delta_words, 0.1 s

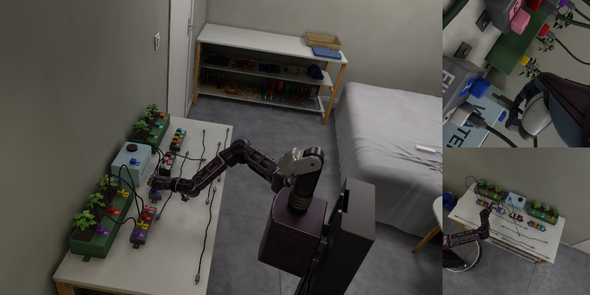R -188 968 1117, -54 17 82, -84 -3 -55, 0, tips 15 28 90, 16 42 91, 5 37 53, -8 36 47, -18 35 43. Base. Camera 1075, 7 57 82, 99 -12 0

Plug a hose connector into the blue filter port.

R left 2 down 5 away 2 tipaway 1 tipleft 1t502517491i504485489m500500500r500499501l500500500 B500500500
